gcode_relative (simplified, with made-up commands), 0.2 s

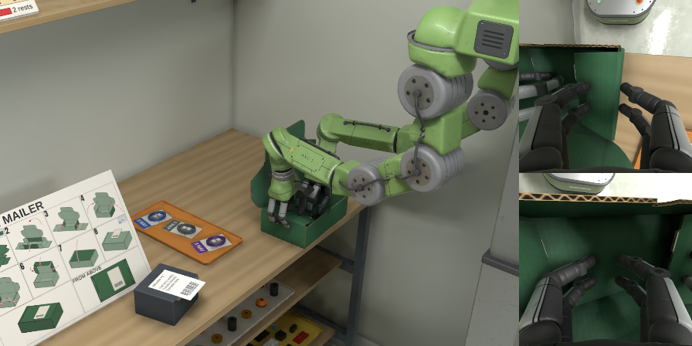R 516 -55 24, -1 34 -94, -2 94 34, 28, tips 18 -22 146, 18 23 146, -18 23 147, -18 -23 146. L 502 79 73, 0 -23 -97, -4 97 -22, 42, tips 18 29 147, 18 -29 146, -18 -30 146, -18 29 147. Base. Camera -438 1439 1091, 54 -70 -47, -78 -62 3

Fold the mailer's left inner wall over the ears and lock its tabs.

T1 G91 G1 X0.0 Y0.0 Z0.0 A0.0 B0.0 C0.0 S37.4
T2 G91 G1 X0.5 Y-2.2 Z-4.3 A8.4 B-0.2 C0.0 S41.8
